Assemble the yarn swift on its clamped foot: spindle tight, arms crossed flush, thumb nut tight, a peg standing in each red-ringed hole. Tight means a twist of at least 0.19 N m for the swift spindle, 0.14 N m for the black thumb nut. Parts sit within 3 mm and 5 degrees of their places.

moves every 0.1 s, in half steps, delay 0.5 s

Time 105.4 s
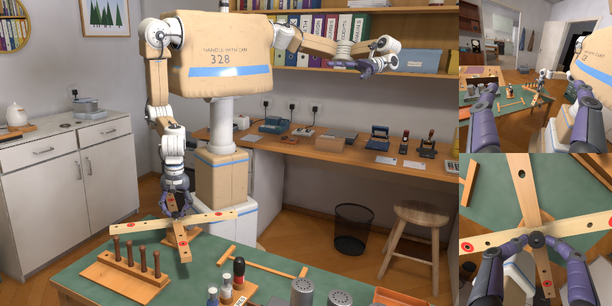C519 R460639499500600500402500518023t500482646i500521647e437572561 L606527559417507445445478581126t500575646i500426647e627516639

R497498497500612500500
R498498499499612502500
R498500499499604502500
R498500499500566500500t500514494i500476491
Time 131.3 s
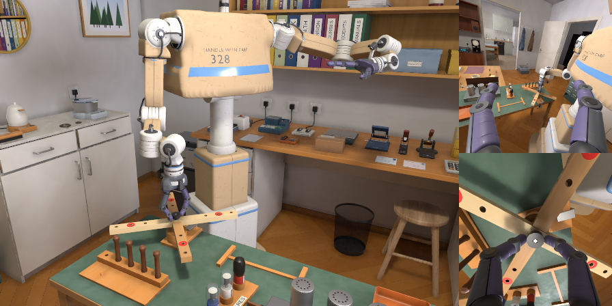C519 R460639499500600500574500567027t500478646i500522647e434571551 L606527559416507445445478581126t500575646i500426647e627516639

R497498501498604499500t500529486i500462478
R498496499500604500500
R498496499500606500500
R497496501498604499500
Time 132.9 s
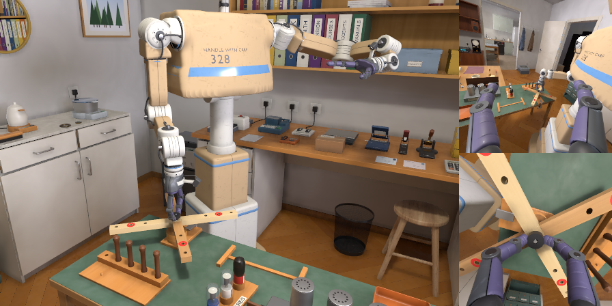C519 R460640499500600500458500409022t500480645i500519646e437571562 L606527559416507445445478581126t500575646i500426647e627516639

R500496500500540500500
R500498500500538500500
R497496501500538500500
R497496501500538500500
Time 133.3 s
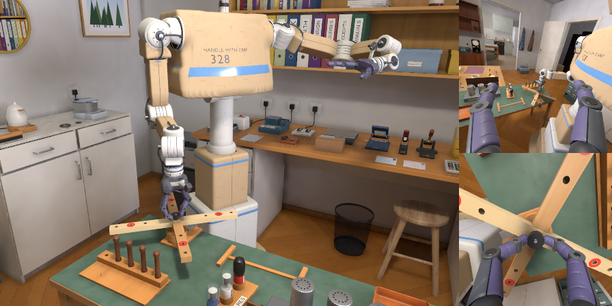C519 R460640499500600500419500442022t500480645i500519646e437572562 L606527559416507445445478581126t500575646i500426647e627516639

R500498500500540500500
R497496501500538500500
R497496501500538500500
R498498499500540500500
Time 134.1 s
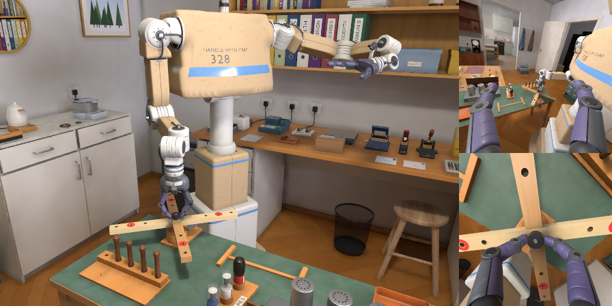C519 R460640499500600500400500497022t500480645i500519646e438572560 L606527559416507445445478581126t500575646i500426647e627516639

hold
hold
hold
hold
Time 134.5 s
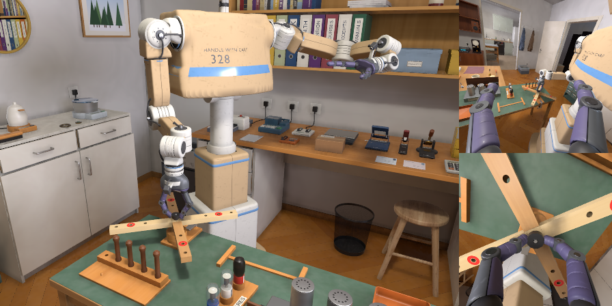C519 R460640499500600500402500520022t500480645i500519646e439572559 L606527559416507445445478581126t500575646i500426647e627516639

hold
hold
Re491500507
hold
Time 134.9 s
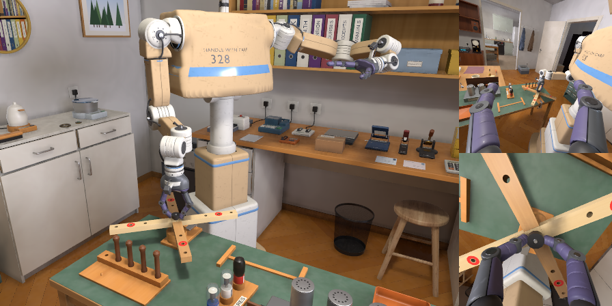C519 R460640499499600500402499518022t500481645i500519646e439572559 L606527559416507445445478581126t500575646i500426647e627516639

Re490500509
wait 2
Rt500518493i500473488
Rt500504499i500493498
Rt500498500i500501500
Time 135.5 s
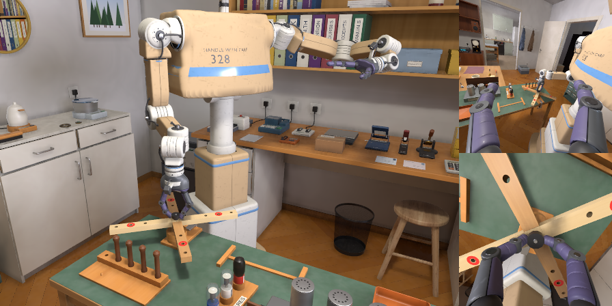C519 R460640499499600500402499518022t500481645i500519646e437572560 L606527559416507445445478581126t500575646i500426647e627516639

Rt500497500i500503500
Rt500494500i500507500
Rt500484500i500517500
Rt500486500i500514500
Rt500491500i500509500
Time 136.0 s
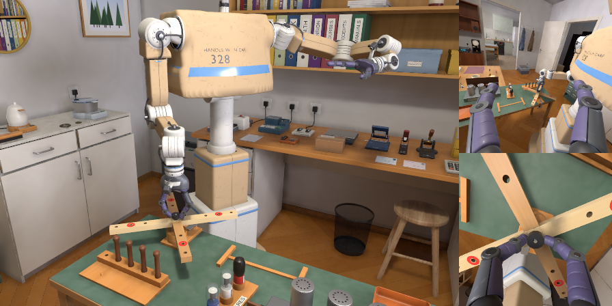C519 R460640499499600500402499518025t500479646i500521646e436572561 L606527559416507445445478581126t500575646i500426647e627516639

Rt500498500
hold
R497492501
R497474501
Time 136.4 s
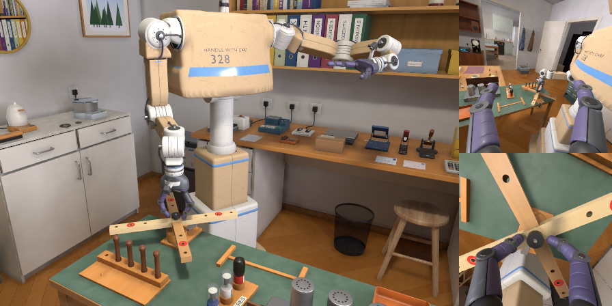C519 R460640499499600500402499518046t500468646i500531647e436572561 L606527559416507445445478581126t500575646i500426647e627516639

R496458500e493500506
R496454500e500500506
R490458498498502499500e500500504
R486474488493502497500e500500504
R477488482489500495500e500498511
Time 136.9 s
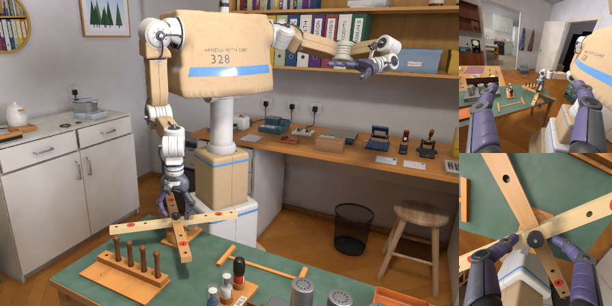C519 R460639499499600500402500518056t500463646i500536646e436572562 L606527559416507445445478581126t500575646i500426647e627516639

R468496474483500495500
R460500471478502495500
R455502468477502497500
R454502470477502499500
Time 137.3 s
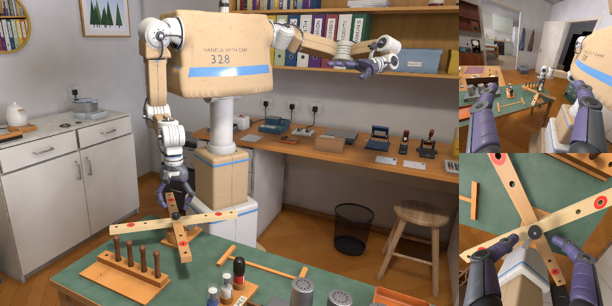C519 R459630498500600499402500519056t500463646i500536646e435571563 L606527560416507445445478581126t500575646i500426647e627516639

R455504473476502501500
R455504473475504503500
R454502475475504503500
R452502476474502505500
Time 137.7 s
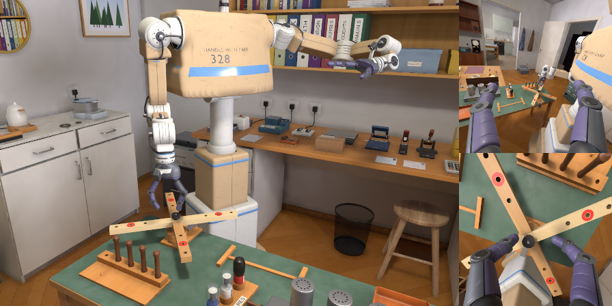C519 R452629492503599485402506519056t500463646i500536646e436571568 L606527559416507445445478581126t500575646i500426647e627516639

R454504479475502507500
R454504479477504508500e464496513
R456504480477504510500
R456504480478504511500
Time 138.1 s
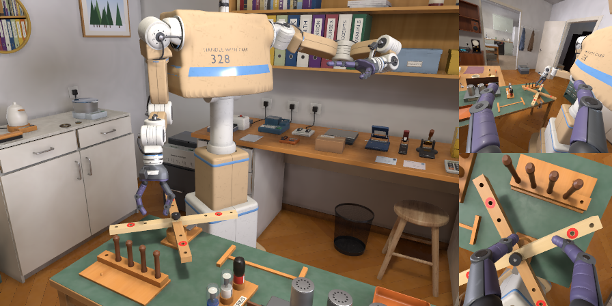C519 R443630485502595468402509520056t500463646i500536646e436570572 L606527560416507445445478581126t500575646i500426647e627516639

R459504483478504511500
R465504486480504511500
R470504488485504511500
R478506491491504507500
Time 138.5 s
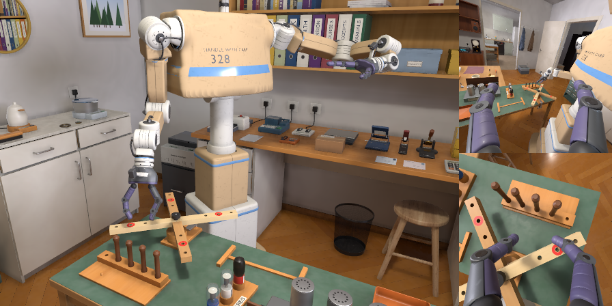C519 R433631480496588452402507520056t500463646i500536646e430569575 L606527560416507445445478581126t500575646i500426647e627516639

R487512490494502504500
R493514491
R496510494
hold
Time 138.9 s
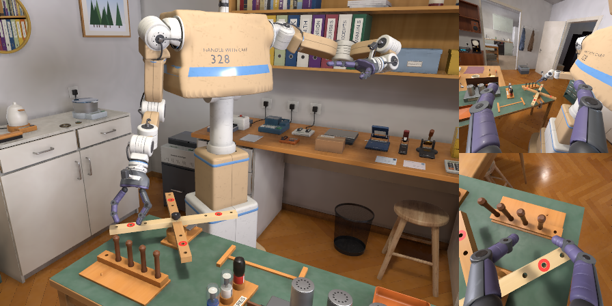C519 R426632476489580441403503522056t500463646i500536646e428569577 L606527559416507445445478581126t500575646i500426647e627516639

hold
hold
hold
hold
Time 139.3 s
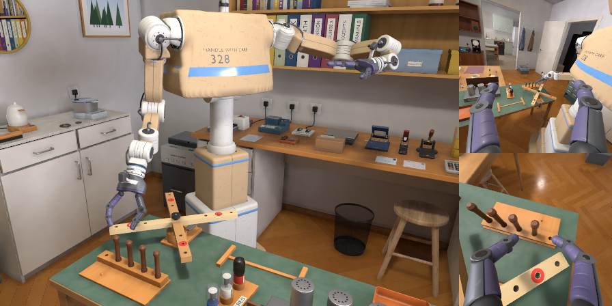C519 R423635474485576437403500524056t500463646i500536646e428569575 L606527559417507445445478581126t500575646i500426647e627516639

R499500502
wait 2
R496512494t500502500i500498500
R495528485t500512500i500488500
R493542475502498501500
R492550473t500501500i500498500
R491548475t500508498i500488497
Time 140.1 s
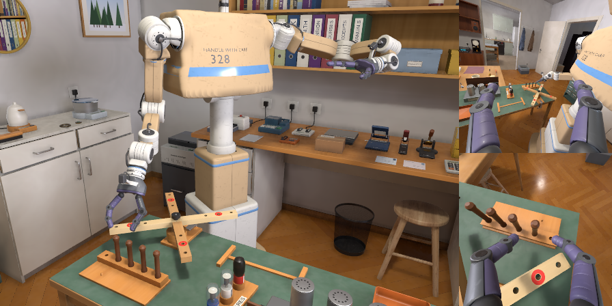C519 R423635474485576437403500524056t500463646i500536646e429569575 L606527559416507445445478581126t500575646i500426647e627516639

R493540480t500504500i500496500
R495528487t500512497i500484495
R495518491t500500501i500501501
R495510496
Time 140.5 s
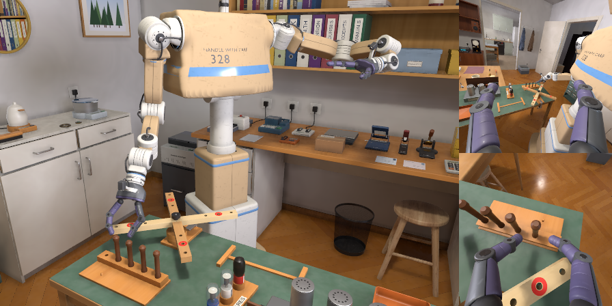C519 R423641471485577438403500523039t500472646i500528647e429570570 L606527560417507445445478581126t500575646i500426647e627516639

hold
hold
hold
R499498502t500505500i500496500
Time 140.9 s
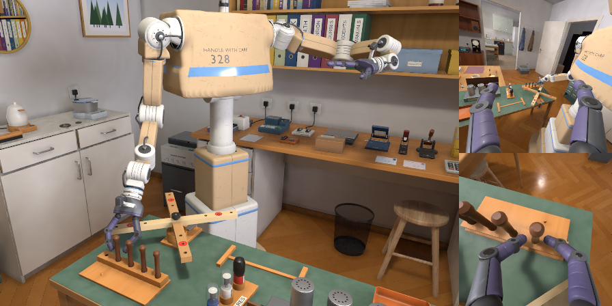C519 R421650466485577438403500523020t500480644i500517644e430571561 L606527559416507445445478581126t500575646i500426647e627516639

hold
Rt500505500
R498500499499500497500t500505500i500496500
Rt500505500i500496500
R497498501500500500500t500505500i500496500
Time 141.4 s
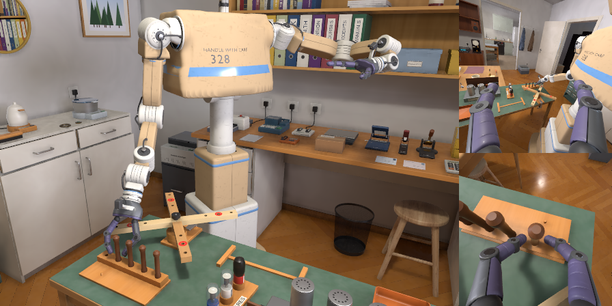C519 R421651465485577438403500523029t500477646i500522646e430571560 L606527559416507445445478581126t500575646i500426647e627516639

Rt500505500i500496500
Rt500505500i500496500
Rt500503499i500496499
Rt500509496i500486494
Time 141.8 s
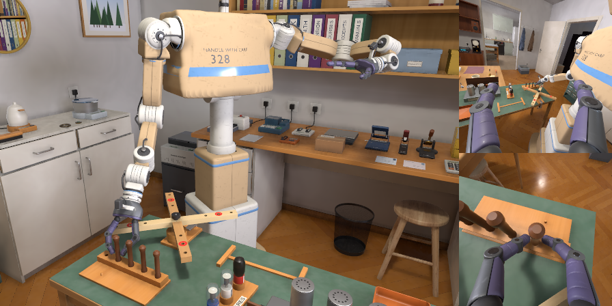C519 R422651465486577437403501523016t500485646i500517646e430571560 L606527559416507445445478581126t500575646i500426647e627516639

R497498501t500514492i500477488
R497486501t500516492i500475488
R497472501t500516492i500475488
R498456499e489498517
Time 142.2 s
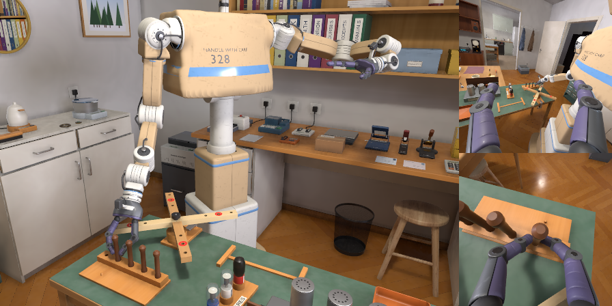C519 R421651465486577438403500523011t500488647i500515647e430571560 L606527559416507445445478581126t500575646i500426647e627516639

R499446502
R503448514500494500500
R508454529500488500500
R514456545498478499500
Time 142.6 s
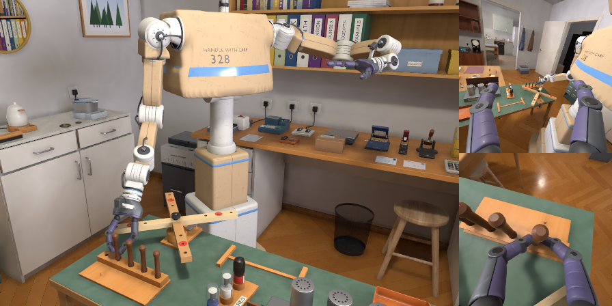C519 R421649465486577438403500523008t500489645i500514646e429571562 L606527559416507445445478581126t500575646i500426647e627516639

R521460560498472499500
R525464571500468500500
R528468574500466500500
R530474575501464498500
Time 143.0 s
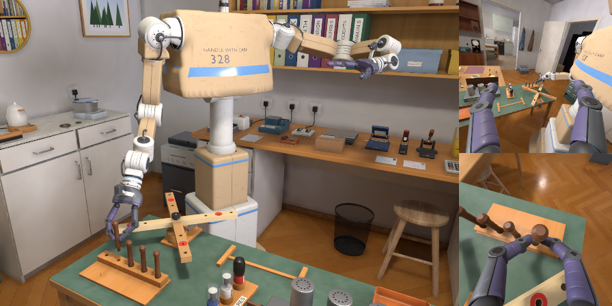C519 R422639467487577437402500520008t500489645i500514646e427571566 L606527559416507445445478581126t500575646i500426647e627516639

R529482577501464498500e454460555
R530488579499462497500
R530494579499462497500
R531496582500462500500
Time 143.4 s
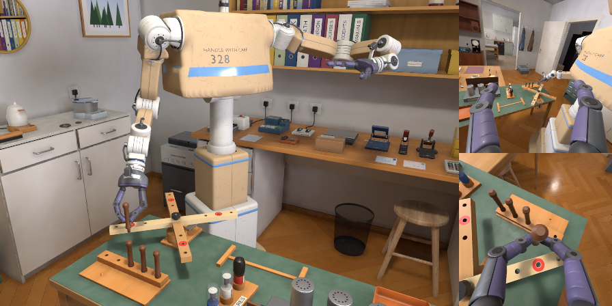C519 R429630483502577436400499496008t500489645i500514646e420565585 L606527560416507445445478581126t500575646i500426647e627516639

R530496584500462500500
R532496586501462498500
R529498583501464498500
R529498583499466497500
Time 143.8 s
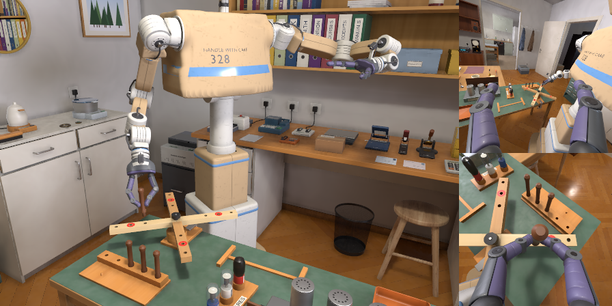C519 R436627500520577439405500469008t500489645i500514646e412556596 L606527560416507445445478581126t500575646i500426647e627516639

R526496580499468497500
R518498566500474500500
R513502548500480500500
R506510526
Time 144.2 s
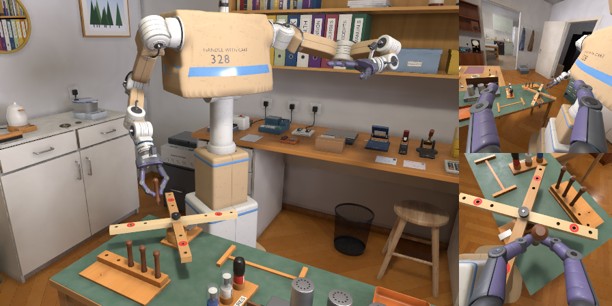C519 R444627518535577447417500445008t500489645i500514646e406547604 L606527560416507445445478581126t500575646i500426647e627516639

R500516511501496498500
R498512504
R498504499
hold
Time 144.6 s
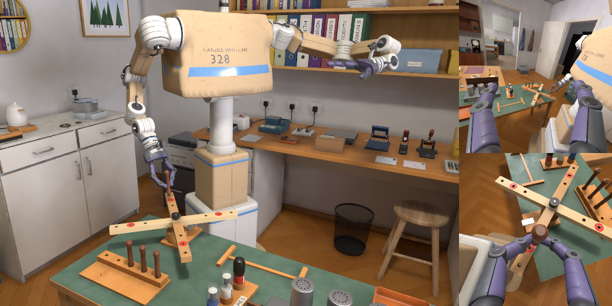C519 R449626532544576453428499431008t500489645i500514646e404541608 L606527560416507445445478581126t500575646i500426647e627516638

hold
R497506503499500502500
R496512505498500504500
R496514505498500504500
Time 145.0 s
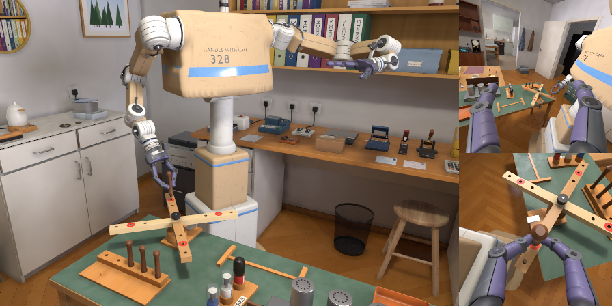C519 R449629534547576455430500428008t500489645i500514646e404541608 L606527559416507445445478581126t500575646i500426647e627516638

R497514501
R497514501
R496512500
hold
hold
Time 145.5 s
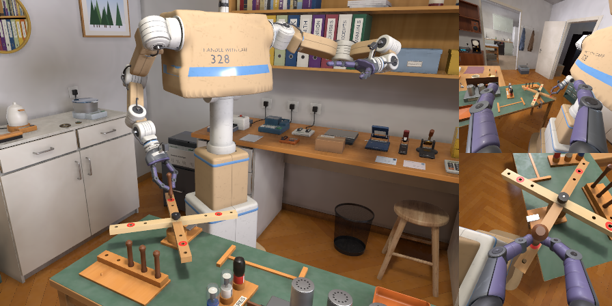C519 R449631534545577455430498428008t500489645i500514646e405542608 L606527560416507445445478581126t500575646i500426647e627516639

hold
R500500500501500503500
R500502500500500504500
R500504500500500504500
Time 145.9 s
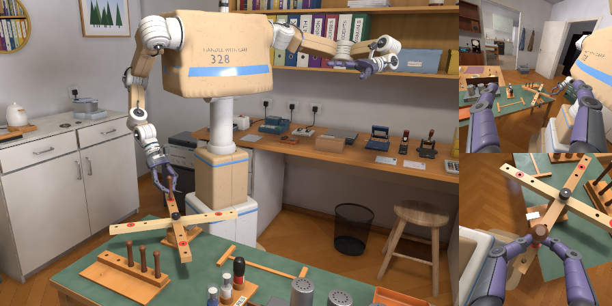C519 R449634535545577454430498428008t500489645i500514646e405543607 L606527560417507445445478581126t500575646i500426647e627516639

R499506502
R497506501
R497506501
R497506501
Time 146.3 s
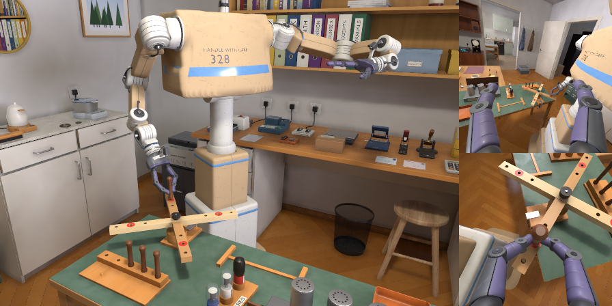C519 R449634534543578455431497428008t500489645i500514646e406543607 L606527560416507445445478581126t500575646i500426647e627516639

hold
hold
R498498499
hold
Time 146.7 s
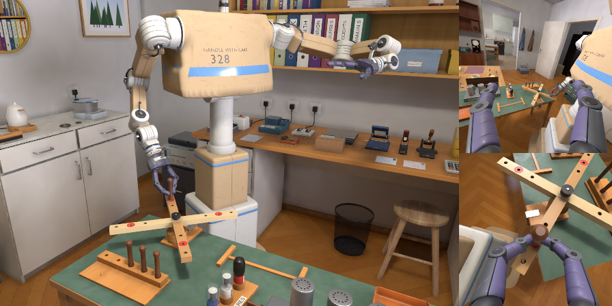C519 R449636535543578455431496428008t500489645i500514646e407544607 L606527560417507445445478581126t500575646i500426647e627516639

hold
Rt500512495i500481492
Rt500504499i500493498
Rt500499500i500501500
Rt500497500i500503500
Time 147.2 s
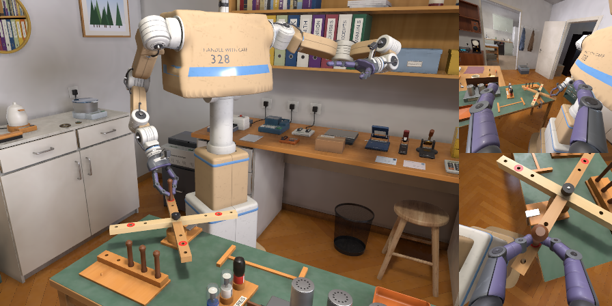C519 R449636535543578455431496428008t500489645i500514646e407544607 L606527560416507445445478581126t500575646i500426647e627516639

Rt500495499i500505499
Rt500488500i500510500
Ri500508500
Ri500505501
Rt500498500
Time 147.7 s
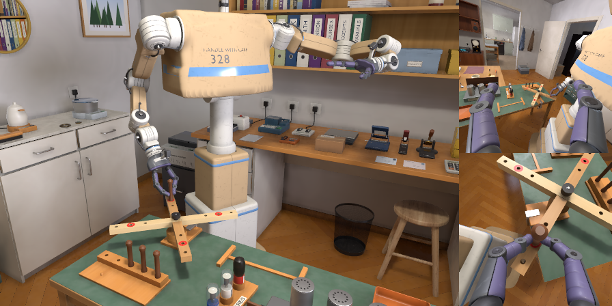C519 R449636534543578455431496428010t500488646i500515646e407545607 L606527560416507445445478581126t500575646i500426647e627516639

hold
hold
R491480507t500488500i500512500
R483460515
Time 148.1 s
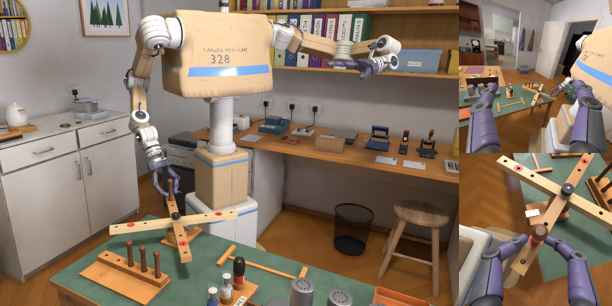C519 R449636534543578455431496428029t500477646i500523646e407545607 L606527560416507445445478581126t500575646i500426647e627516639

R479444520
R479436515498502499500
R482438497498506499500e496462524
R487444479499512497500e518484520
R491456464501516498500e521500513
